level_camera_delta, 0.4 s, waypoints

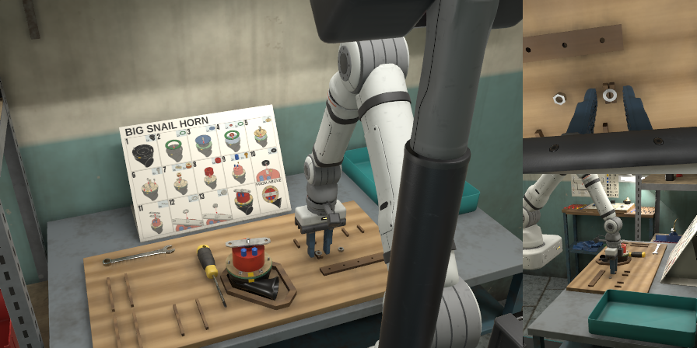R 128 807 1043, 0 100 -1, -95 0 -30, 29. Base. Camera 1704, -1 50 87, 100 1 0

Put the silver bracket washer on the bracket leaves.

R500501500500500500492
